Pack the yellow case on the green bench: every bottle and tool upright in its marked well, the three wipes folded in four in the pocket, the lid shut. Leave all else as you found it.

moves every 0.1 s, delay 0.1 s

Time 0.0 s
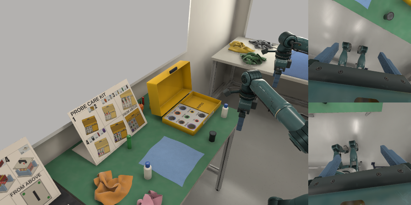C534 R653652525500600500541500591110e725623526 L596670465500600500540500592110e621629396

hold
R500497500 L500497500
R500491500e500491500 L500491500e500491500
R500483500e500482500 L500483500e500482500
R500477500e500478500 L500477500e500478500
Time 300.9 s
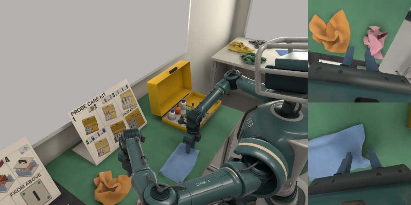C534 R550738490498600498560503580043e605655535 L481703414501600500580499440030e504639344

R498501498
R497500496e494496497
R497500495e493497496
R497501496
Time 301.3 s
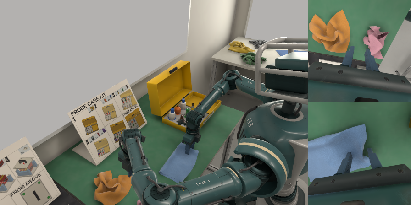C534 R548738488498600498560503580043e603654534 L481703414501600500580499440030e504639344

R497501497
R498501497
R499502498
R500503499499500501500
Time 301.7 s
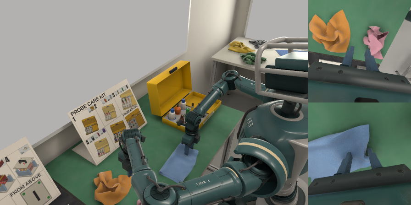C534 R548738487498600498560503580043e602654533 L481703414501600500580499440030e504639344

R500504499
hold
hold
R500504499499500500496
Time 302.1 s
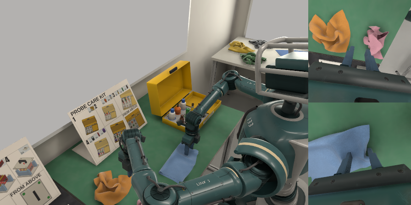C534 R548738487498600497560503580043e602654533 L481703414501600500580500440030e504639344

R499504498499500500490
R498504497
R498504497499500501497
R499504497
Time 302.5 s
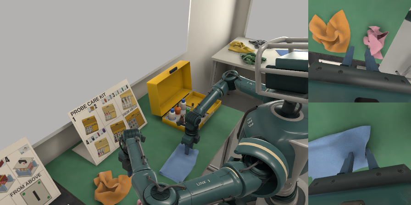C534 R547738487498600497560504580031e602655533 L481703414501600500580500440030e504639344

R499504497499499501495
R498504496
R498504496499500501495
R497504495
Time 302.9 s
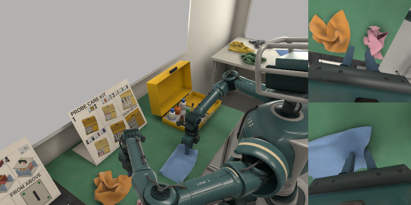C534 R547738486497600496560505580023e602655533 L481703414501600500580500440030e504639344

R498504496498500501500
hold
hold
R498504496499500501496
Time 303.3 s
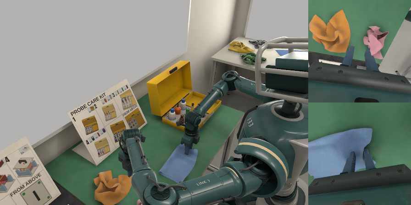C534 R546738486497600496560505580023e602655533 L481703414501600500580500440030e504639344

R498504495498500501492
R497504495
R498504496498500502496
R498504495
